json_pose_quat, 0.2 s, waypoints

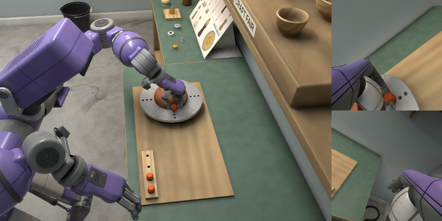R 406 -265 262, 0 0 -100, 100 0 0, 96, tips 15 -12 123, 21 106 124, 4 106 125, -13 107 122. L 517 257 91, 0 0 -100, -99 -16 0, 9, tips 15 -30 124, 16 -61 125, 6 -45 63, -10 -43 56. Base. Camera 564 -655 949, -6 72 -70, 100 9 0
{"right": {"position": [0.406, -0.265, 0.262], "rotation": [0.000, 0.707, 0.707, 0.000], "gripper": 0.096, "thumb": [0.015, -0.012, 0.123], "index": [0.021, 0.106, 0.124], "middle": [0.004, 0.106, 0.125], "ring": [-0.013, 0.107, 0.122]}, "left": {"position": [0.517, 0.257, 0.091], "rotation": [0.001, 0.762, -0.648, 0.001], "gripper": 0.009, "thumb": [0.015, -0.030, 0.124], "index": [0.016, -0.061, 0.125], "middle": [0.006, -0.045, 0.063], "ring": [-0.010, -0.043, 0.056]}, "base": [0.000, 0.000, 0.000]}

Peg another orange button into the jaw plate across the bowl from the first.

{"left": {"position": [0.517, 0.256, 0.086], "gripper": 0.000, "thumb": [0.016, -0.044, 0.120], "index": [0.018, -0.048, 0.121]}}
